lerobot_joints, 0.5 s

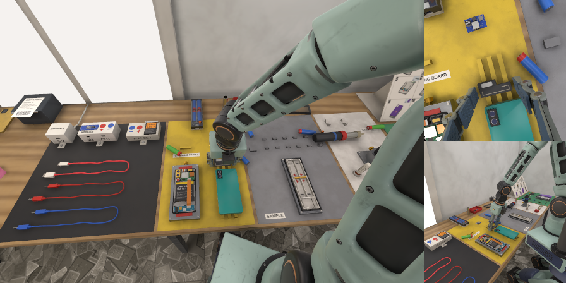R joints -5 16 39 137 -40 22 55, 328 239 29, 22 10 -97, 40 -92 0, 70. Torso joints 219. Base. Camera -10 160 595, 57 20 -79, 33 -94 0
{"j1.pos": -5.4, "j2.pos": 15.8, "j3.pos": 39.3, "j4.pos": 136.9, "j5.pos": -40.3, "j6.pos": 22.3, "j7.pos": 55.3, "grip.pos": 51, "t1.pos": 218.5, "forward.pos": 0.0, "left.pos": 0.0, "turn_left.pos": 0.0}

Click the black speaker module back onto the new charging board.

{"j1.pos": -5.4, "j2.pos": 15.7, "j3.pos": 39.4, "j4.pos": 137.0, "j5.pos": -40.2, "j6.pos": 22.3, "j7.pos": 55.3, "grip.pos": 34, "t1.pos": 218.5, "forward.pos": 0.0, "left.pos": 0.0, "turn_left.pos": 0.0}
